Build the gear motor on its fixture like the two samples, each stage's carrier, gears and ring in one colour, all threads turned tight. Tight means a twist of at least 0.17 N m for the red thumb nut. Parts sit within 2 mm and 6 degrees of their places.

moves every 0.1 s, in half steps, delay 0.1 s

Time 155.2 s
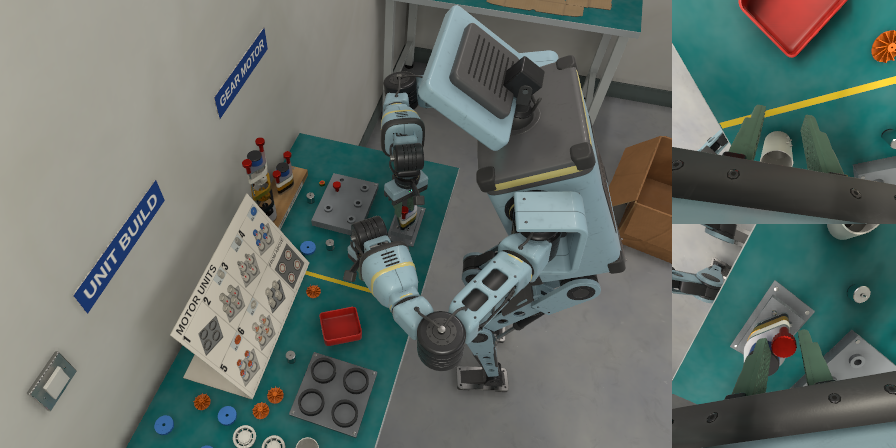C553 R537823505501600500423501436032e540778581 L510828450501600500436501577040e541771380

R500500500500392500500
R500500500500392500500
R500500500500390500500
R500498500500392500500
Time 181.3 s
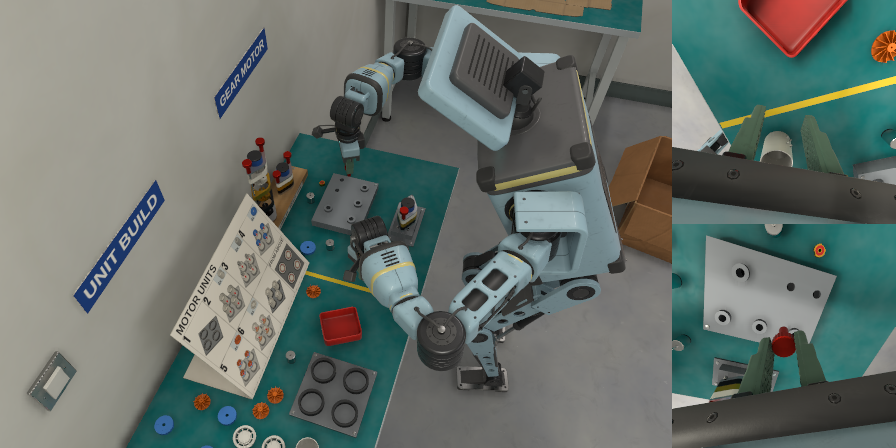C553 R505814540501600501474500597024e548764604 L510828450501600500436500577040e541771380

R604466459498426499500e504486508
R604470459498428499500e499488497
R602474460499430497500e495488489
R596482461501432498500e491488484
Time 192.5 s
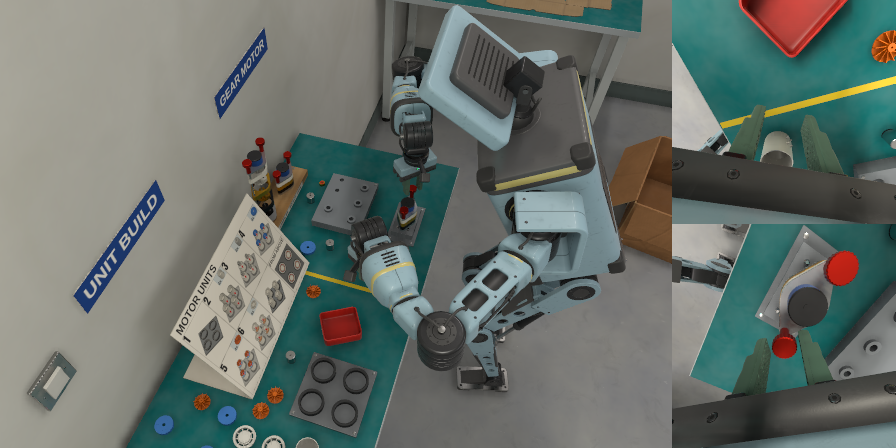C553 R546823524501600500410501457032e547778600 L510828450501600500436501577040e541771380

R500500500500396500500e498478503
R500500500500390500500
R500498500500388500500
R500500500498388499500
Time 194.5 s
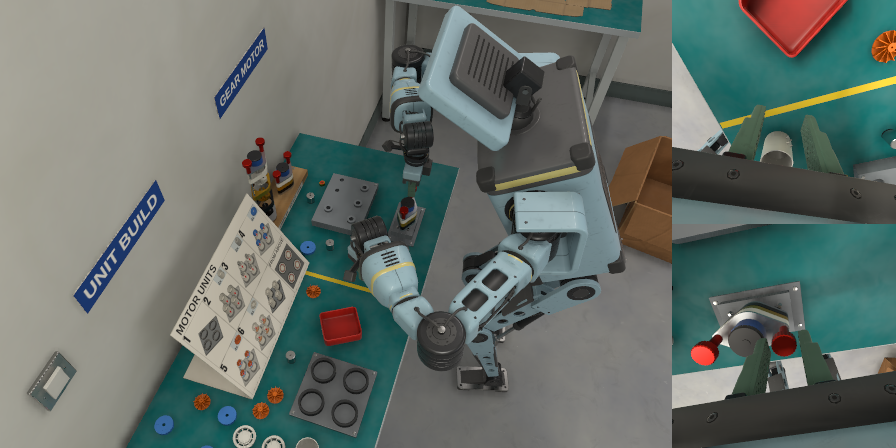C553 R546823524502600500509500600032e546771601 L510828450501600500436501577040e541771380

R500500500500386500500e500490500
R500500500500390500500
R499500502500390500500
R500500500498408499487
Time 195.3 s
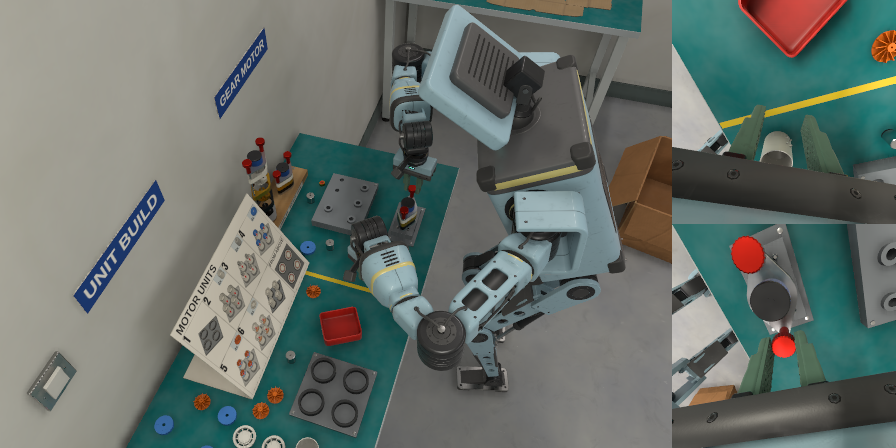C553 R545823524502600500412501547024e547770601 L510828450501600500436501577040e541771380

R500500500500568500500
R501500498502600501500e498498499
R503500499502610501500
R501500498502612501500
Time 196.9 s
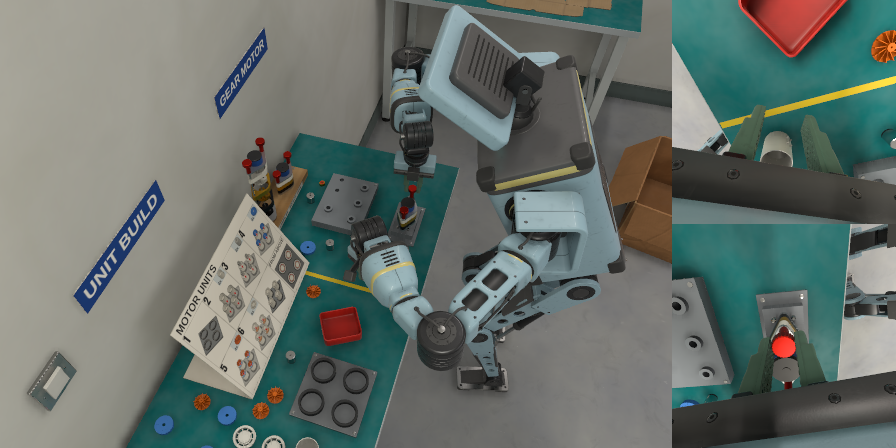C553 R545823524501600500590499457024e547773601 L510828450501600500436500577040e541771380

R500500500500612500500
R500502500500612500500e501502503
R500502500500614500500
R501500498500614500500
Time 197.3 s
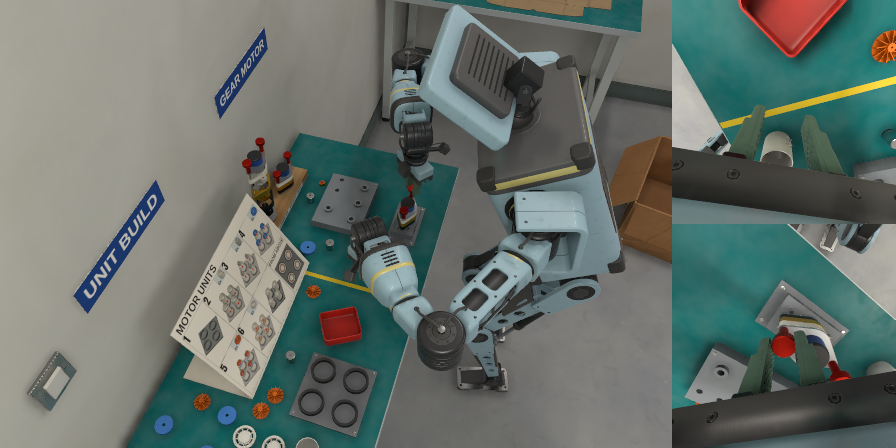C553 R545823524501600500527500404024e547774601 L510828450501600500436501577040e541771380

R501500498500612500500
R501500498500612500500
R501500498500612500500e500502500
R500500500500612500500
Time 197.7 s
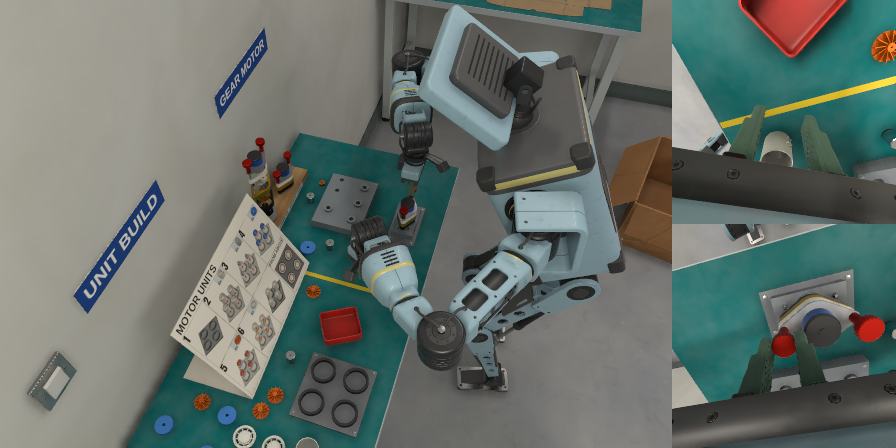C553 R545823524501600500444501417024e547775601 L510828450501600500436501577040e541771380

R500500500500598500500
R501500498500556500500
hold
hold
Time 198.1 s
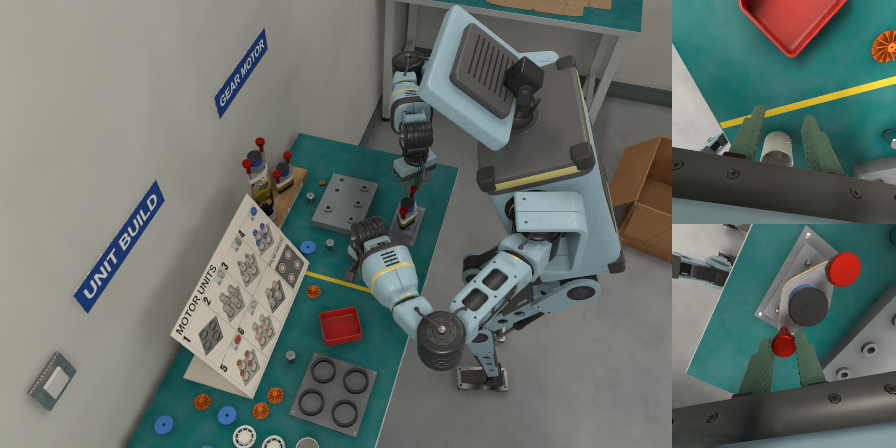C553 R545823524501600500409501460024e547776601 L510828450501600500436501577040e541771380

R501500498501500498510
R500500500501500498508
R500500500500498500500
R500500500500466500500
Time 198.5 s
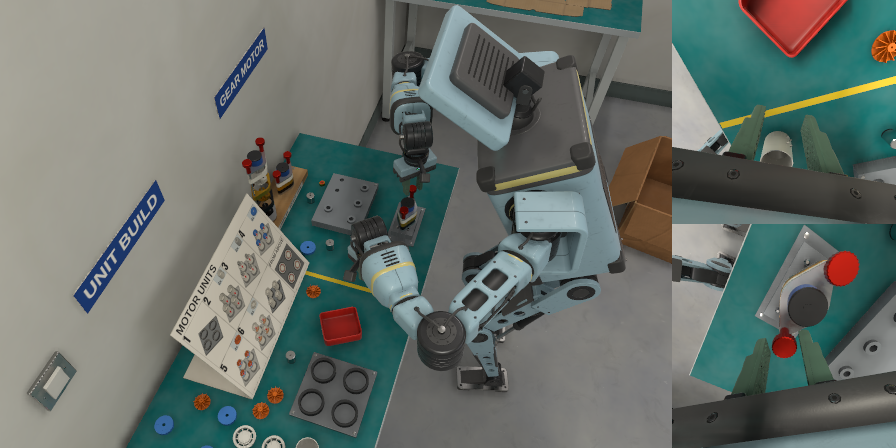C553 R546823524502600500409502460032e547776600 L510828450501600500436500577040e541771380

R500500500500420500500
R500500500500396500500e499490502
R500500500498388499500
R500500500498388499500
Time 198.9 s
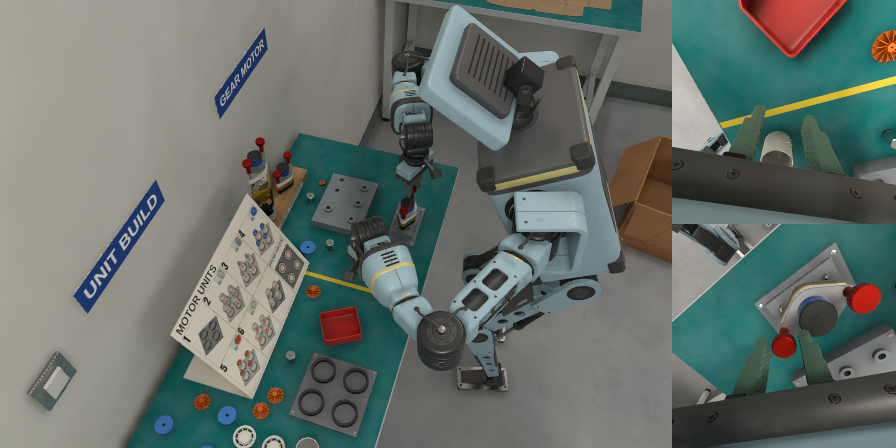C553 R546823524501600500448501415032e547775601 L510828450501600500436501577040e541771380

R500500500500390500500
R500500500500388500500e499490502
R500500500500386500500
R500500500500388500500
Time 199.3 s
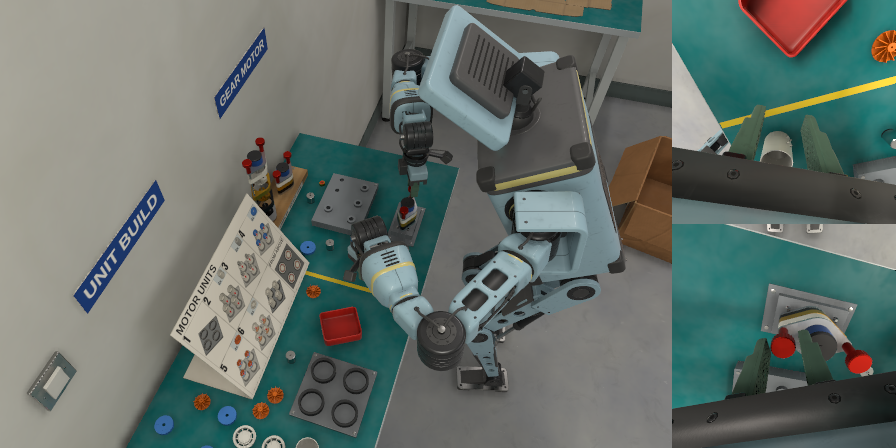C553 R546823524501600500530500405032e547773601 L510828450501600500436501577040e541771380

R500500500500388500500
R500500500500388500500
R500500500500386500500e499490504
R500500500498386499500
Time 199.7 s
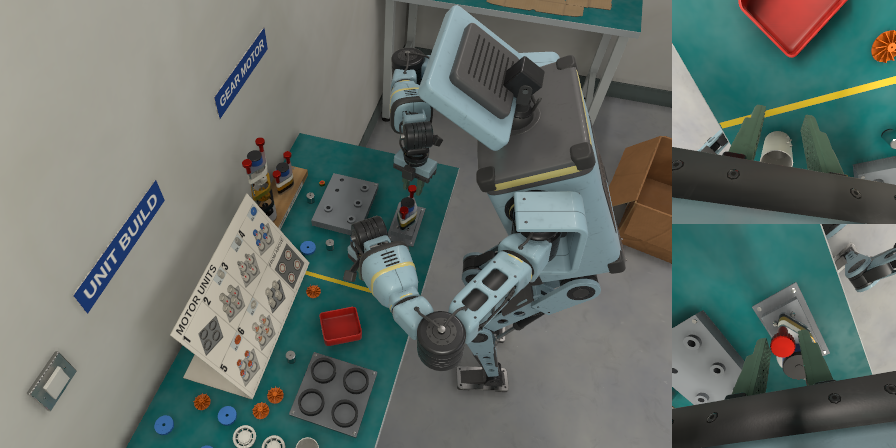C553 R546823524501600500592499460032e546772601 L510828450501600500436501577040e541771380

R500500500500388500500
R500500500500388500500
R500500500500388500500
R499500502500388500500e500492500
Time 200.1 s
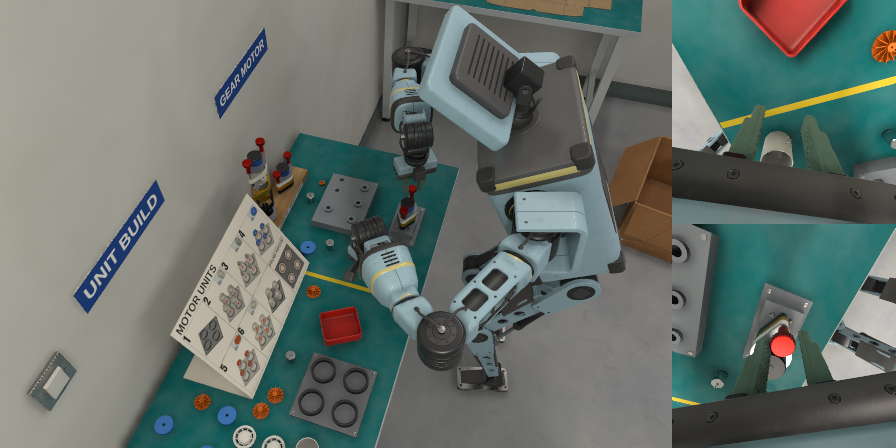C553 R546823524501600500590499543032e546772601 L510828450501600500436501577040e541771380

R500500500500388500500
R500500500500390500500
R500500500500388500500
R500500500498388499500e502492501
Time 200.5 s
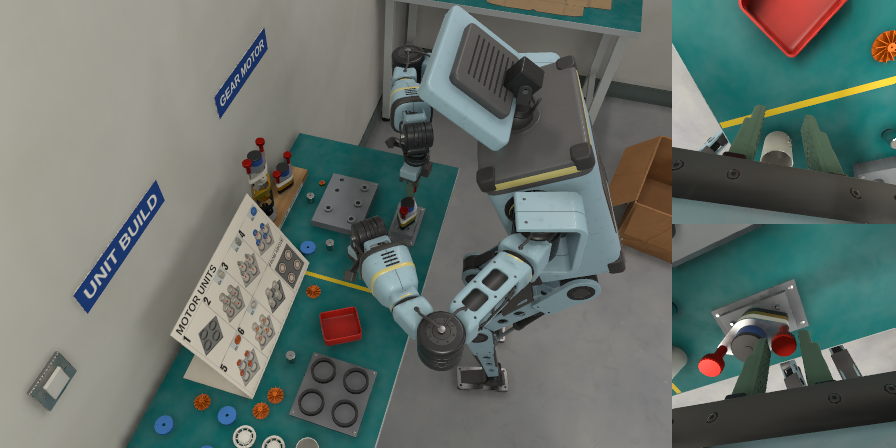C553 R546823524501600500527499596032e546771601 L510828450501600500436501577040e541771380

R500500500498388499500
R500500500500388500500
R500502500500388500500
R500500500500386500500
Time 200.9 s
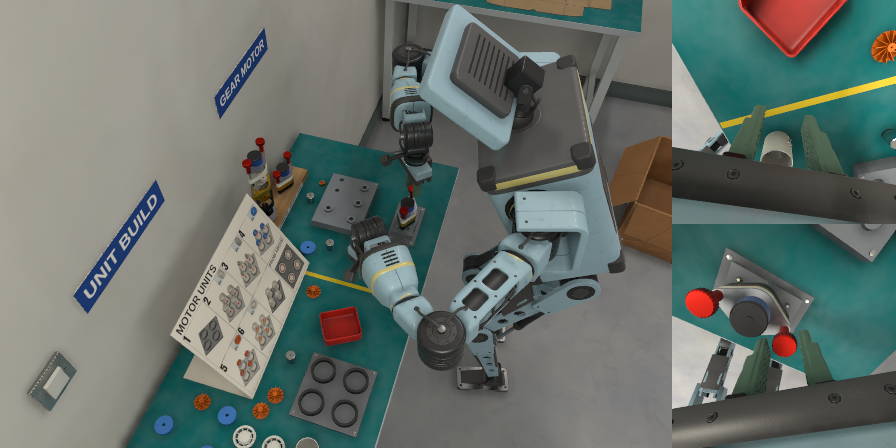C553 R546823524501600500445501584032e546770601 L510828450501600500436501577040e541771380

R500500500500414500487
R500500500500460500500
hold
hold
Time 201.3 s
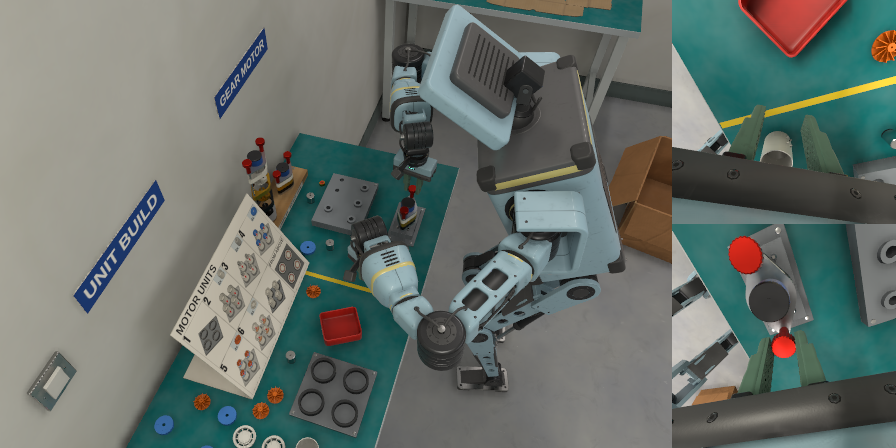C553 R546823524501600500412501547024e546770601 L510828450501600500436501577040e541771380

R500500500500526500500
R500500500500570500500e499496502
R500500500500602500500
R501500498502612501500
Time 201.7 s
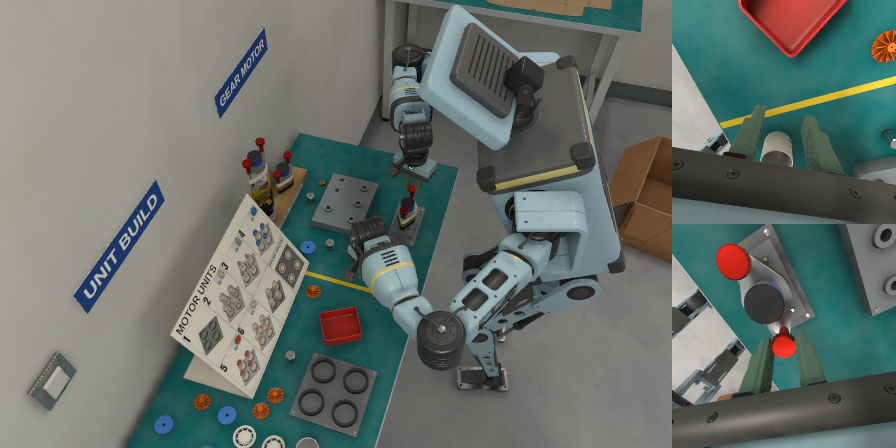C553 R545823524502600500433501574024e546770601 L510828450501600500436501577040e541772380

R501500498502612501500
R500500500502612501500
R500500500500610500500e501498498
R500500500500610500500
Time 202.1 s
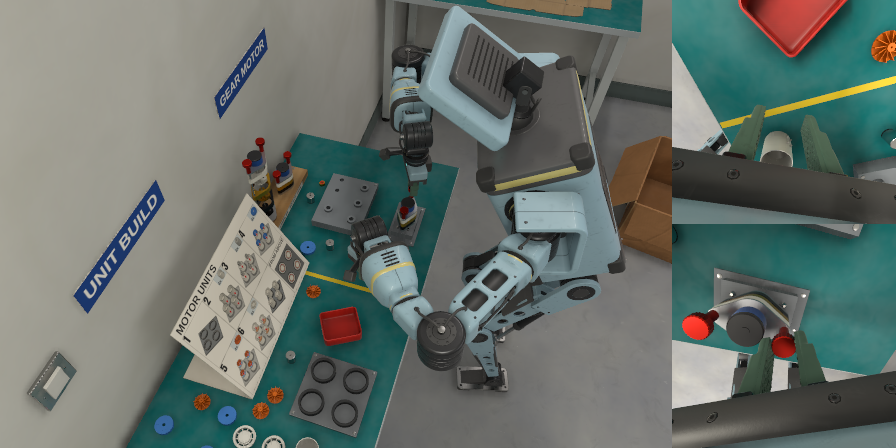C553 R545823524501600500512500599024e547771601 L510828450501600500436501577040e541771380

R501500498500612500500
R503500499501614498500
R501500498501612498500e498500499
R501500498501612498500
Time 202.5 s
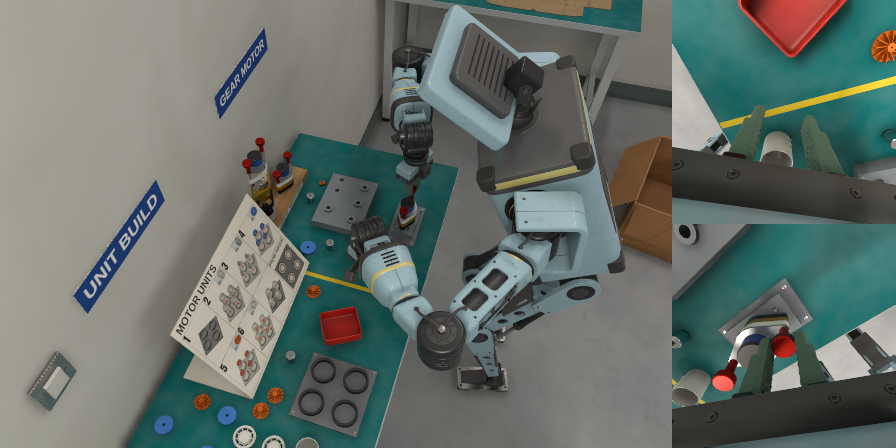C553 R545823524501600500583499556024e547772601 L510828450501600500436501577040e541771380

R501500498500612500500
R501500498500610500500
R501500498500612500500
R501500498500612500500e500500500
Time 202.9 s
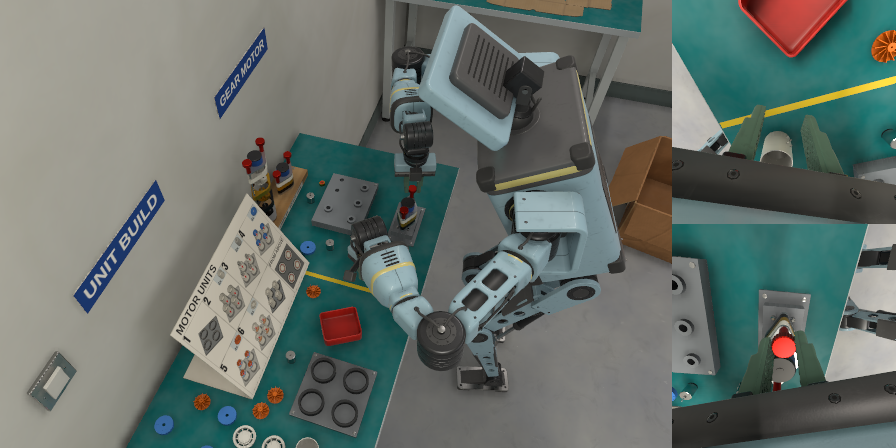C553 R545823524501600500597499475024e547773601 L510828450501600500436501577040e541771380

R501500498500612500500
R500500500500614500500
R500500500500612500500
R500500500500612500500
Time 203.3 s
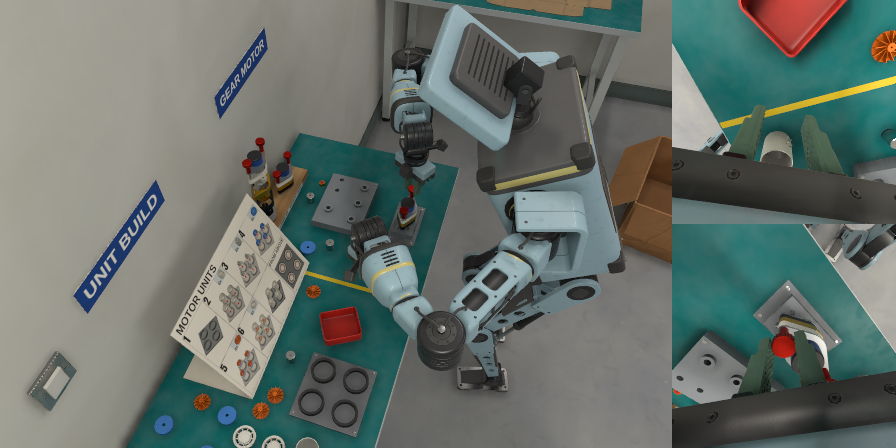C553 R545823524501600500545500410024e547774601 L510828450501600500436501577040e541771380

R501500498500612500500e500500500
R501500498500614500500
R500500500500612500500
R502500501500614500500
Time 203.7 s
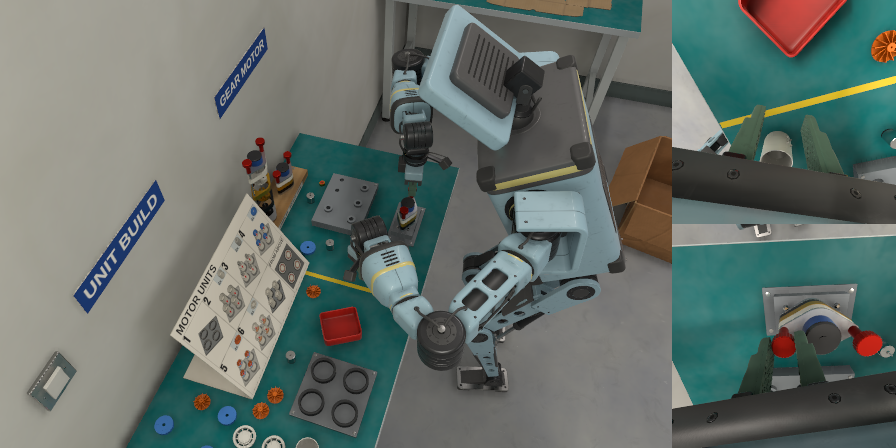C553 R545823524501600500462500408024e547775601 L510828450501600500436501577040e541771380

R503500499501612498500e498504499
R501500498501594498500
R501500498500552500500
R501500498500516500500
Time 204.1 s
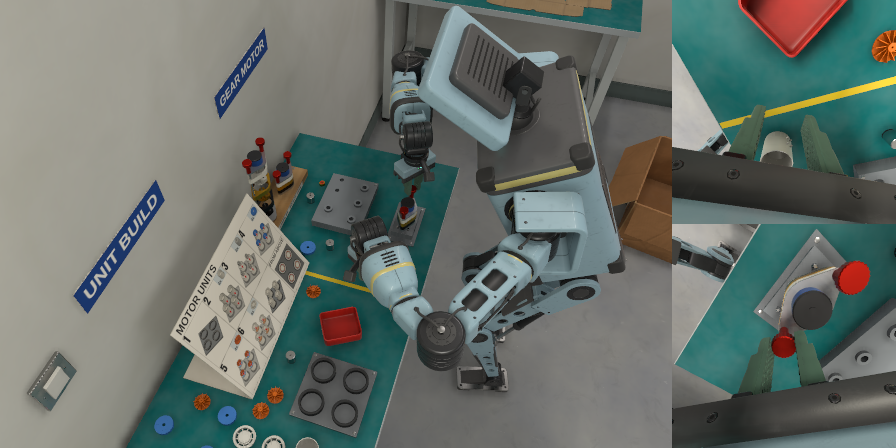C553 R545823524501600500410501457024e547776601 L510828450501600500436501577040e541771380

hold
hold
R502500501500500500510
R501500498500500500508
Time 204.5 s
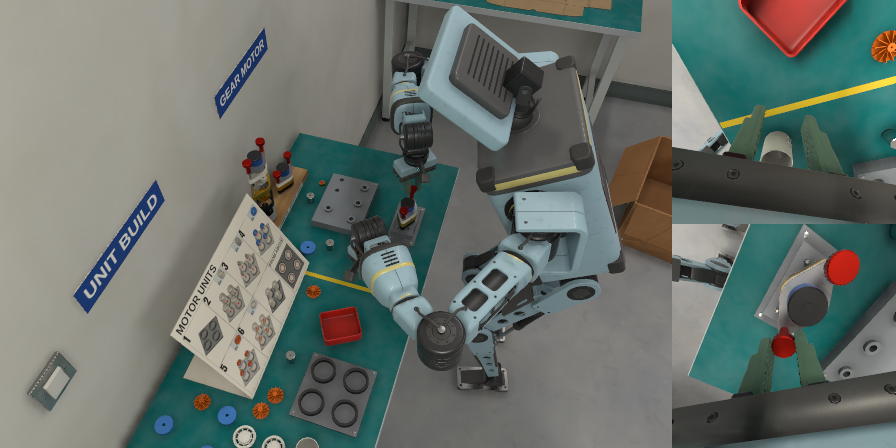C553 R545823524501600500408501460024e547776601 L510828450501600500436501577040e541771380

hold
R500500500
R499500502500482500500
R499500502500438500500
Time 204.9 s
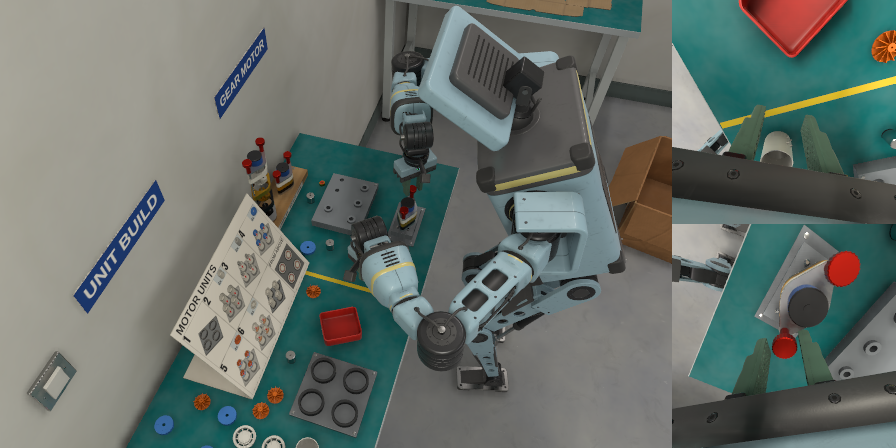C553 R546823524501600500411501455032e547776601 L510828450501600500436501577040e541771380

R500500500500402500500
R500500500500390500500
R500500500500388500500e500490500
R500500500500388500500
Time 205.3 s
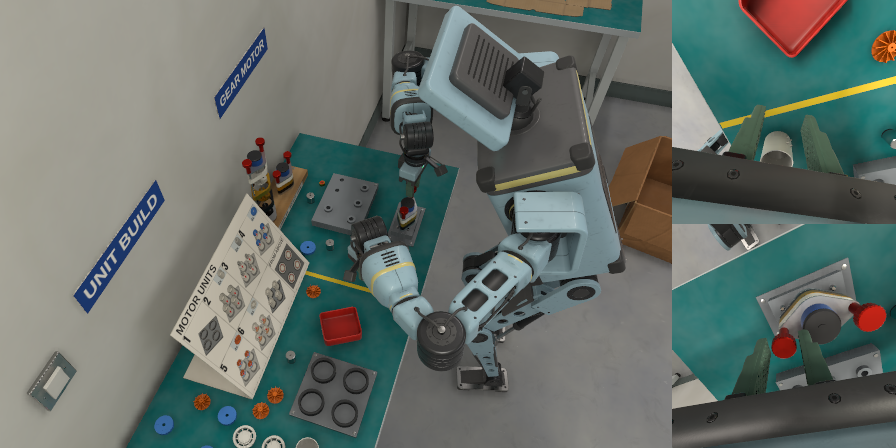C553 R546823524501600500469500405032e547775601 L510828450501600500436501577040e541771380

R500500500501388498500
R500500500501390498500
R500498500498388499500e500490500
R500500500498388499500
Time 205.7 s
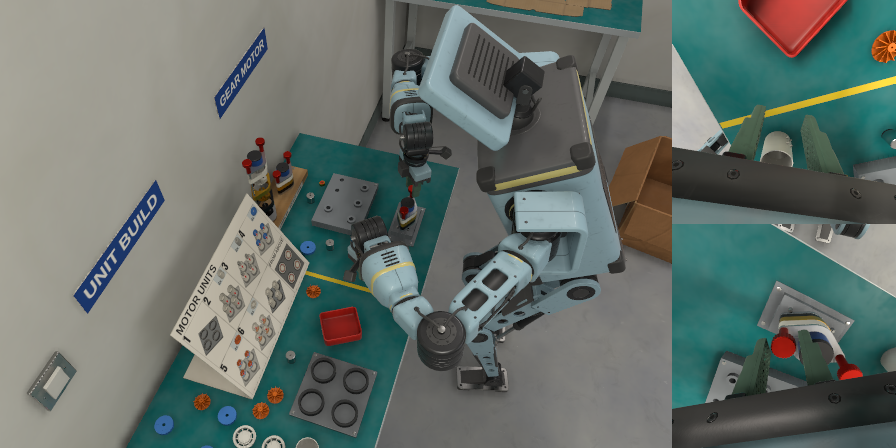C553 R546823524501600500551499414032e547774601 L510828450501600500436501577040e541771380

R500500500500388500500
R500500500500388500500
R500500500500388500500
R500500500500390500500e499490502
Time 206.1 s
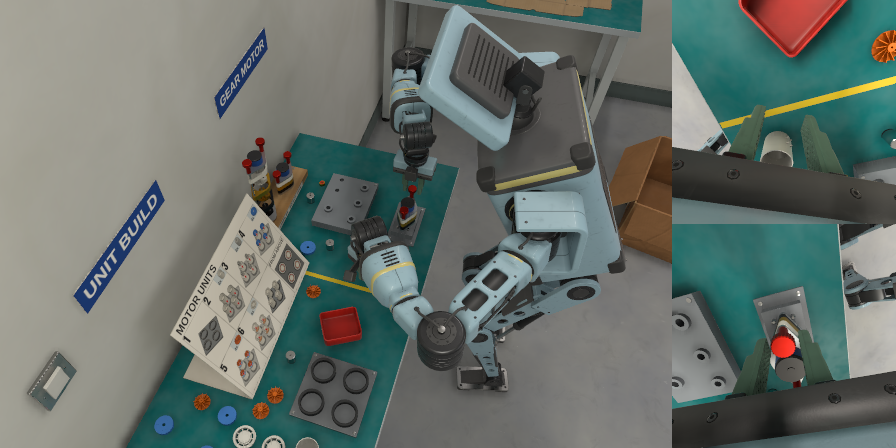C553 R546823524501600500598499482032e547773601 L510828450501600500436501577040e541771380

R500500500500390500500
R500498500500388500500
R500500500498388499500
R500500500498388499500
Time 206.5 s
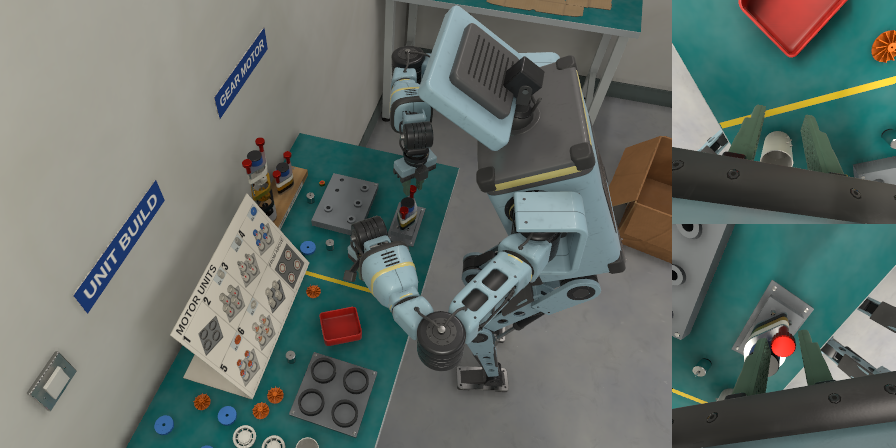C553 R546823524502600500578499562032e547772601 L510828450501600500436501577040e541771380

R500500500500388500500e500492500
R500500500500388500500
R500500500500388500500
R500500500500388500500
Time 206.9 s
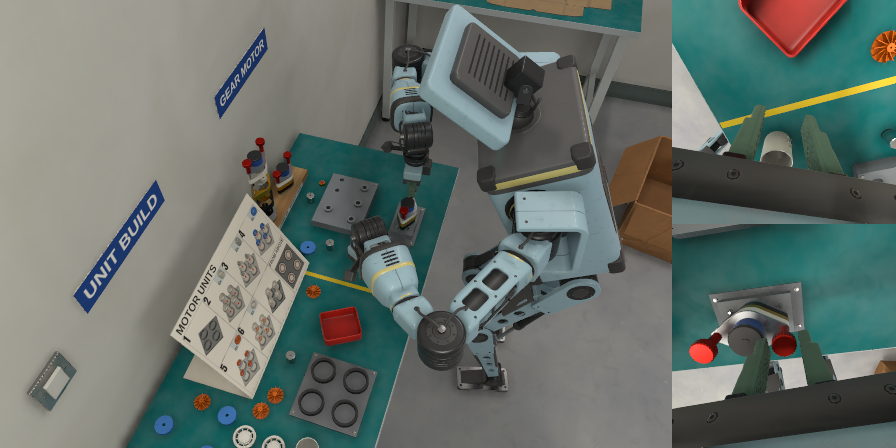C553 R546823524502600500505500600032e547771601 L510828450501600500436500577040e541771380

R500498500500388500500
R500500500498390499500e500492500
R500500500498388499500
R500500500500388500500
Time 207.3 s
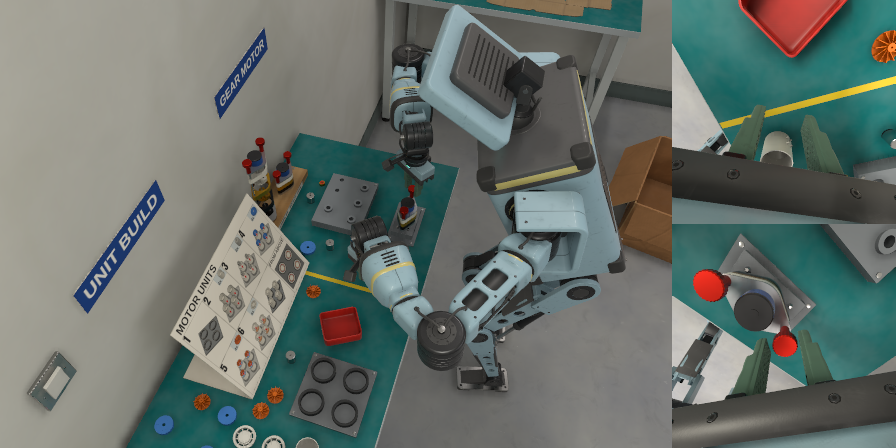C553 R546823524502600500428501570032e546770601 L510828450501600500436501577040e541771380

R500500500500406500487
R500500500500450500500
hold
hold
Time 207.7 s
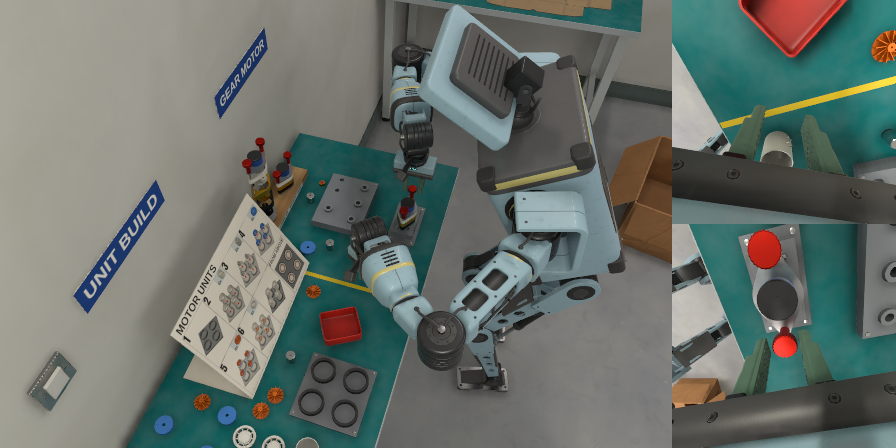C553 R546823524501600501406501533032e546770601 L510828450501600500436501577040e541771380

hold
hold
hold
hold
R500500500500516500500
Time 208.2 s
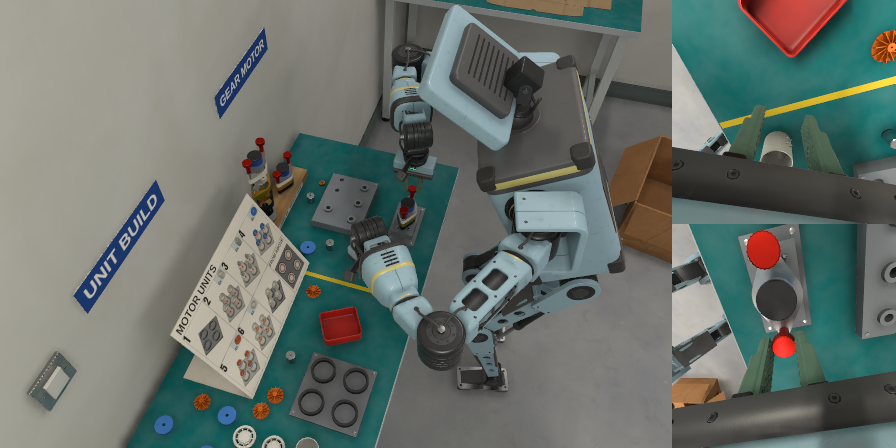C553 R545823524501600501406501533024e546770601 L510828450501600500436501577040e541771380

R500500500500560500500
R502500501500598500500e501498503
R503500499500610500500
R503500499502612501500
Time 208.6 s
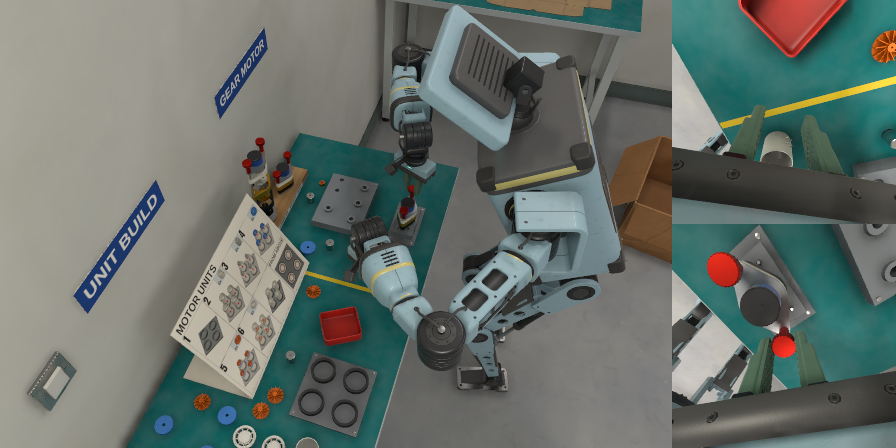C553 R545823524502600500443501582024e546770601 L510828450501600500436501577040e541771380

R503500499502612501500
R500500500500612500500e500500500
R500500500500612500500
R502500501500612500500
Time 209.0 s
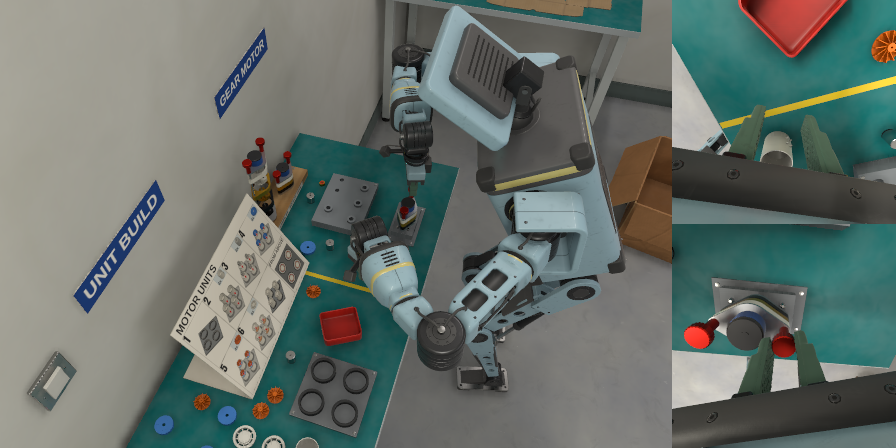C553 R545823524501600500524500597024e547771601 L510828450501600500436501577040e541771380

R503500499501612498500
R501500498501612498500
R501500498501612498500e499498497
R503500499501614498500
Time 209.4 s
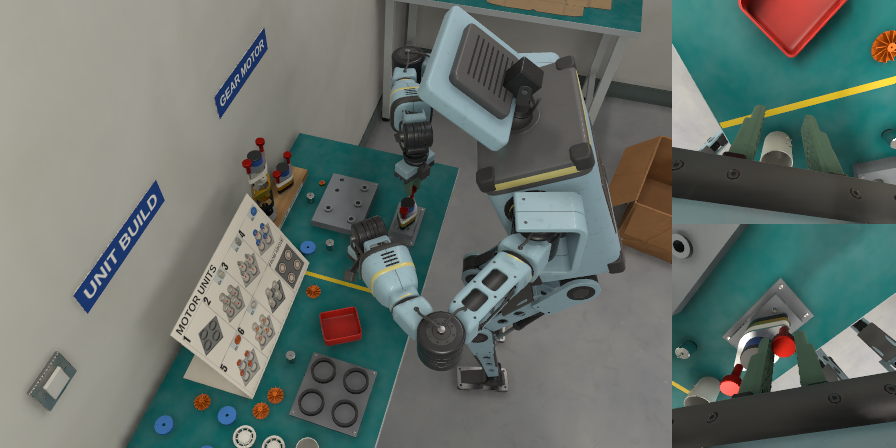C553 R545823524501600500589499545024e547772601 L510828450501600500436501577040e541771380

R503500499500612500500
R501500498500612500500
R501500498501612498500
R501500498501612498500e498500499
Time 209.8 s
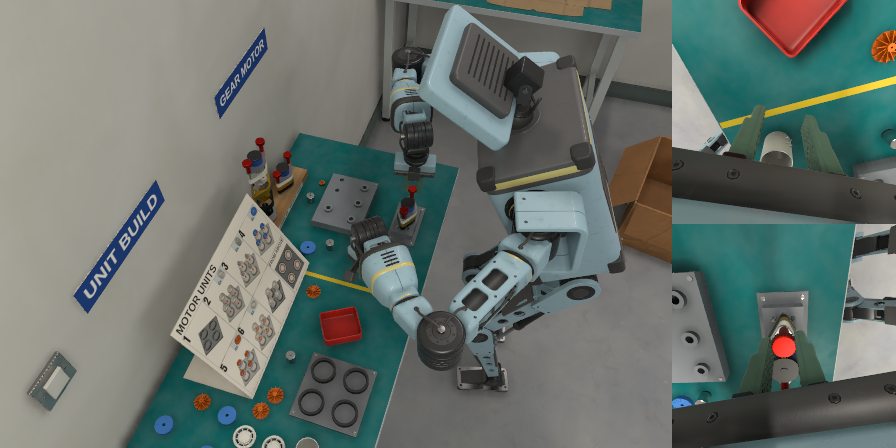C553 R545823524501600500593499462024e547773601 L510828450501600500436501577040e541771380

R501500498500612500500
R501500498500612500500
R500500500500614500500
R500500500500612500500
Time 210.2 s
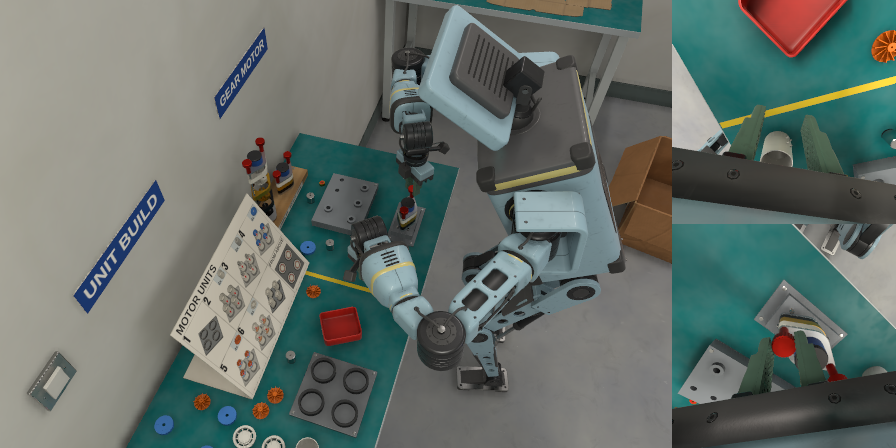C553 R545823524502600500532500405024e547774601 L510828450501600500436501577040e541771380

R501498498500612500500e500500500
R501498498500614500500
R500500500500616500500
R500500500500598500500
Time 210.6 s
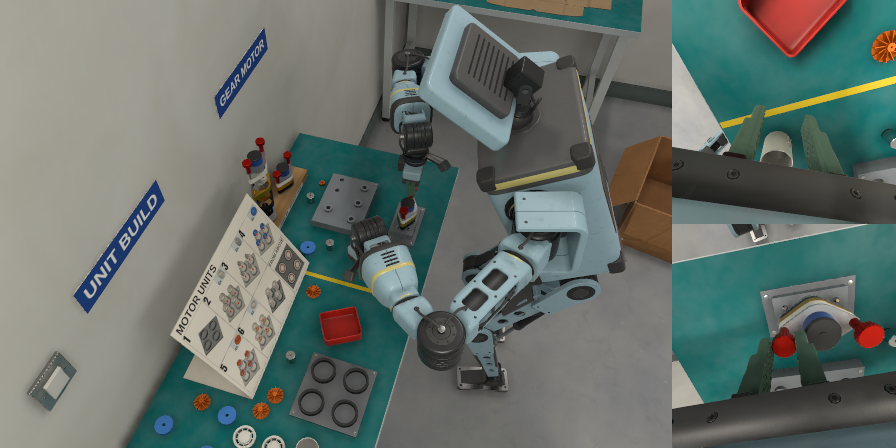C553 R546823524502600500451501413024e547775601 L510828450501600500436500577040e541771380

R500500500502554501500
hold
hold
R499500502500528500500
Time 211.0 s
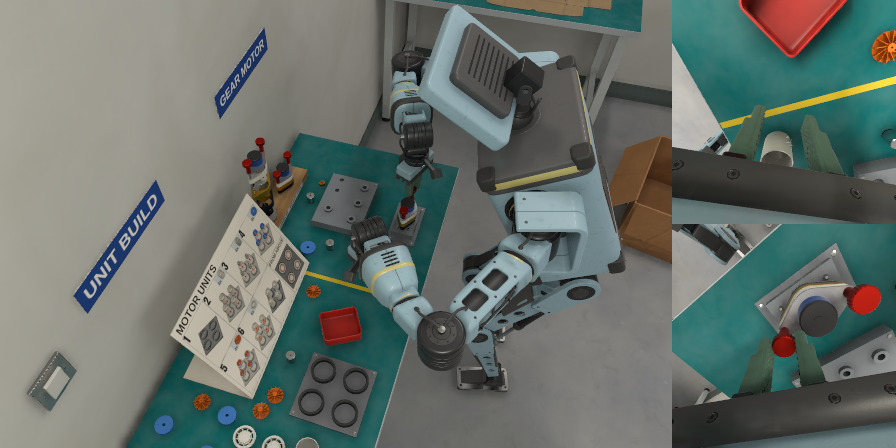C553 R546823524501600501432501427024e547775600 L510828450501600500436501577040e541771380

R499500502500554500500e501498503
R500502500500554500500
R502502501500542500500
R500502500500524500500
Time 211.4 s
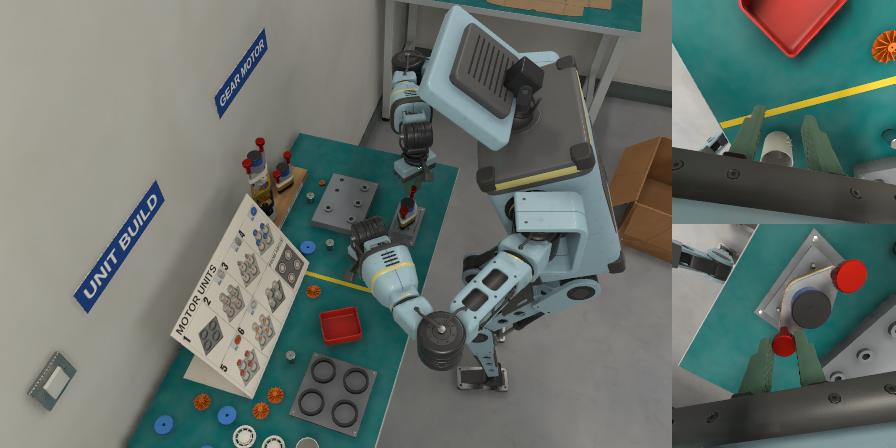C553 R546823524501600500410501455024e547775601 L510828450501600500436501577040e541771380

hold
hold
R502502501500500500510
R502502501500500500508
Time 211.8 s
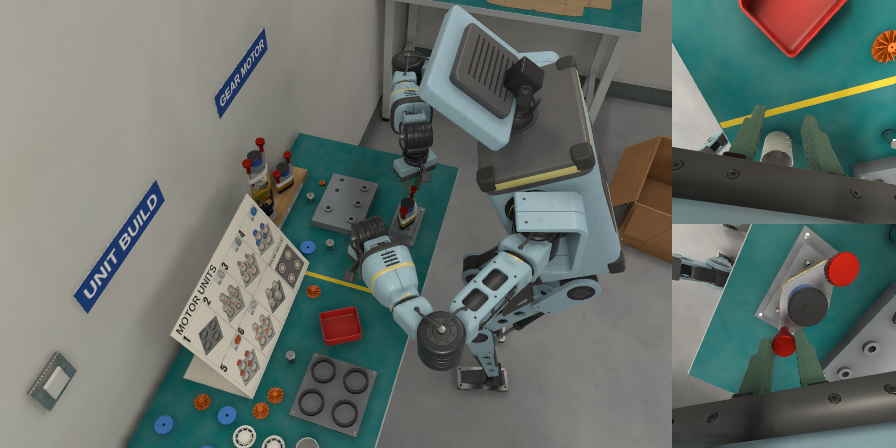C553 R546823524501600500409501459024e547776601 L510828450501600500436501577040e541771380

hold
hold
R500496500
R500478500
R499456504500500500504
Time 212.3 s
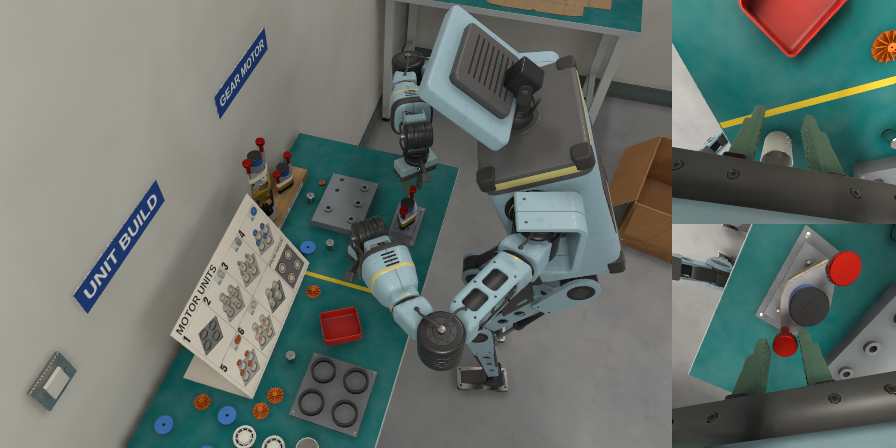C553 R546822524501600500409501459032e547775601 L510828450501600500436501577040e541771380

R503436524e507454522
R508426549500500500508e524430547
R512440571e544436568
R513462581e555468576
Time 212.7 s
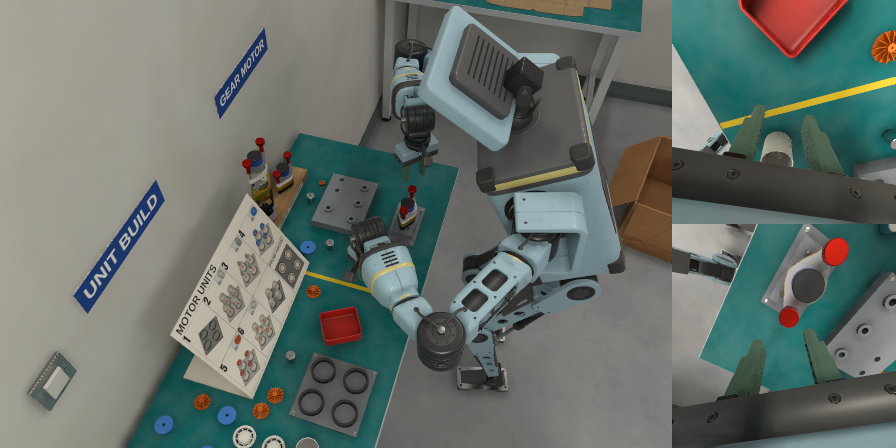C553 R547808532501600500409501459043e552762610 L510828450501600500436500577040e541771380

R509490566
R505512539
R502512516
R499504504503500499503
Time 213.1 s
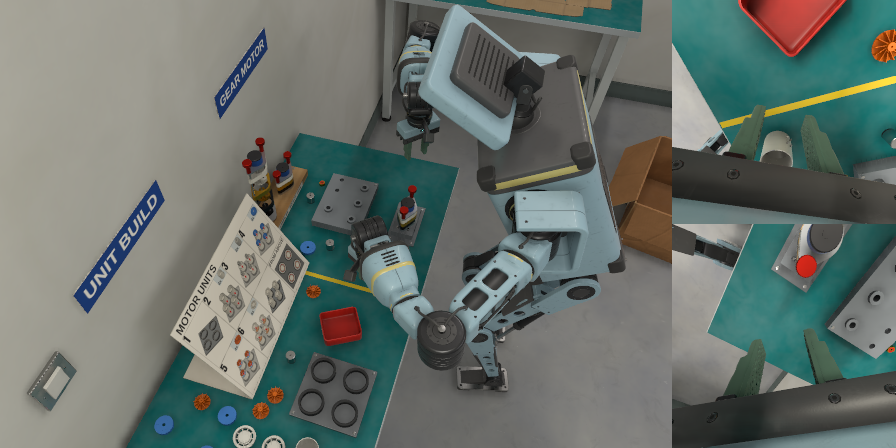C553 R549807544501600500409501459043e559763619 L510828450501600500436501577040e541771380

R500500500
R500500500500500500500
hold
hold
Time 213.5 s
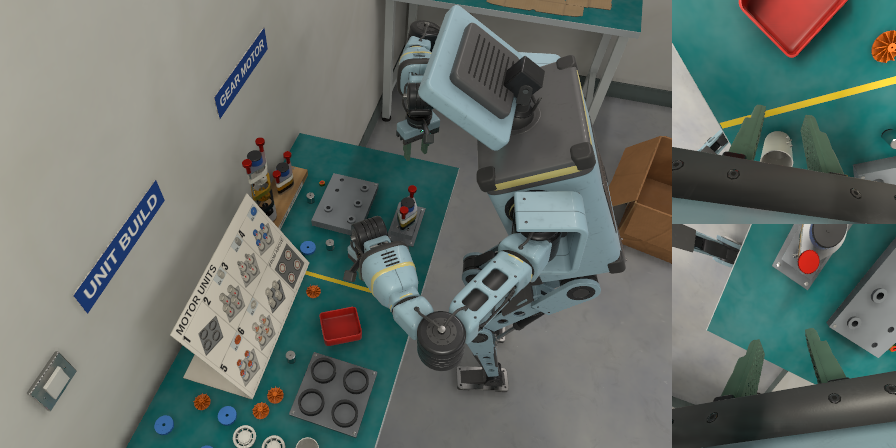C553 R549807544501600500409501459046e559763619 L510828450501600500436501577040e541771380

hold
hold
hold
hold
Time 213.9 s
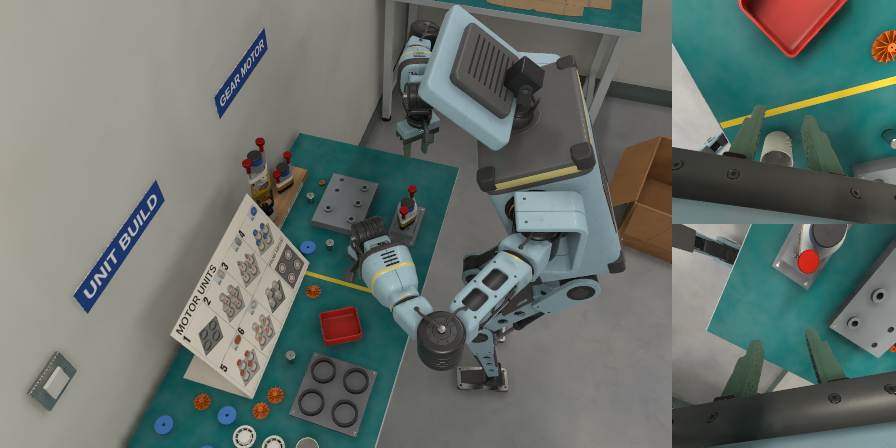C553 R549807544501600500409501459046e559763619 L510828450501600500436501577040e541771380

hold
hold
hold
hold
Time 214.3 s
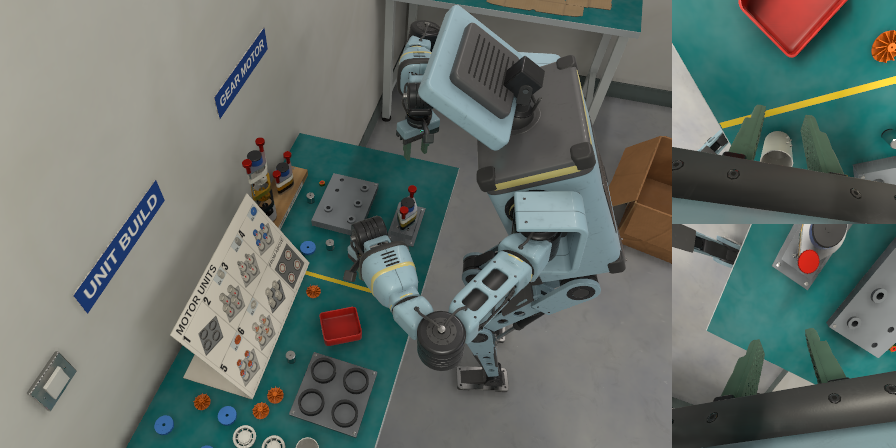C553 R549807544501600500409501459046e559763619 L510828450501600500436501577040e541771380

done
